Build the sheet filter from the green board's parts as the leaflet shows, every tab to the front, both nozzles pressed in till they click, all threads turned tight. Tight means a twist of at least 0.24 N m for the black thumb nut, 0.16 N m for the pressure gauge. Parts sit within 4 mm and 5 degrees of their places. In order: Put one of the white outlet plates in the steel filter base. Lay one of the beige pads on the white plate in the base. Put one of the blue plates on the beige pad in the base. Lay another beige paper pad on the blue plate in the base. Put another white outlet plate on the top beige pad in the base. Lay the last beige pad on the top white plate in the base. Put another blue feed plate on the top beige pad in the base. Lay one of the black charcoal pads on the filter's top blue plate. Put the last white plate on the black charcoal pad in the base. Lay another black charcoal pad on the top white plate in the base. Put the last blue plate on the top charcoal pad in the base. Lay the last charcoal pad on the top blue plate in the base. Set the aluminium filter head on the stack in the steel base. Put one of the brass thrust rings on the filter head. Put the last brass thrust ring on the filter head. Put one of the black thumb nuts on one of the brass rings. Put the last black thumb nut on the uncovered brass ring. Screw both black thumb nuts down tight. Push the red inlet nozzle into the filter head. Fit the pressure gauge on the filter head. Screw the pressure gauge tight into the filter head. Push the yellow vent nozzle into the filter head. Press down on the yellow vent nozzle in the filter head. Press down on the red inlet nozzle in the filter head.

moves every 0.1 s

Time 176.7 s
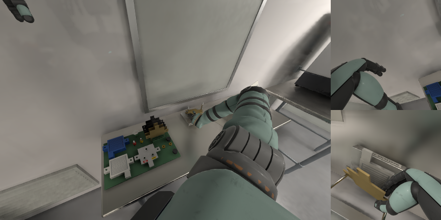C540 R554645407502504600496600496019t513525604i518556606m504557606e584560337 L436500319500600500572500431081t513510603i518411604m503410605e431489238 E454541

R500502500497499498500i499489497m501487495
R500504499496500498500i499490497m500488495
R500506499496501498500
R500508499495500497500
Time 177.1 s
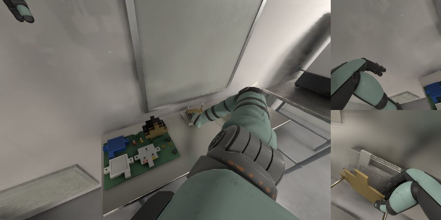C540 R554648408502509600500600491008t513525604i517547603m504546602e582561339 L436500319500600500572500431081t513510603i518411604m503410605e431489238 E454541

R500509498494500497500i501499500m500498500
R500509498495500498500i501505502m500506503
R500508499495500498500i501507502m500508504
R500508499495500498500m500507503
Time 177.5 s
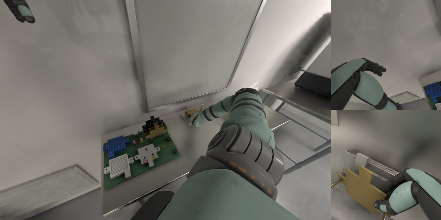C540 R554652408502516599503599484012t513525604i518550605m504549604e581563340 L436500319500600500572500431081t513510603i518411604m503410605e431489238 E454541

R500506498496500499500
R500502498498500499500
R500499499499500499500i500501500m500502500
hold
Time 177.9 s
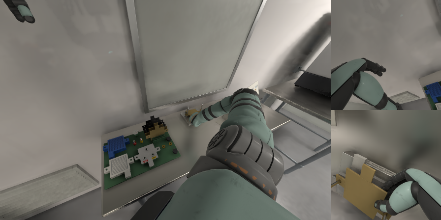C540 R554655408503520598505598479014t513525604i518553605m504551605e580564341 L436500319500600500572500431081t513510603i518411604m503410605e431489238 E454541

hold
Rm499503501
R500499497m499504501
R500498493
R500495487m500504501
R499489477
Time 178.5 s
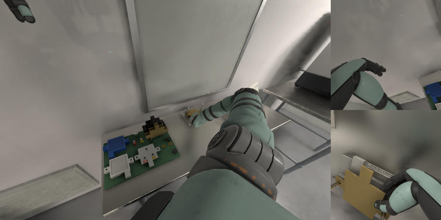C540 R554654405503521598505598479016t513525604i518554605m503555605e580563340 L437500319500600500572500431081t513510603i518411604m503410605e431489238 E454541

R497481469500501501500t500497500i500503500m500503500
R491471466500505504500t500491500i500509500m500507500
R484464465499508507500t500486500i500514500m500512499
R478466464498512510500t500483500i500517500m500516500
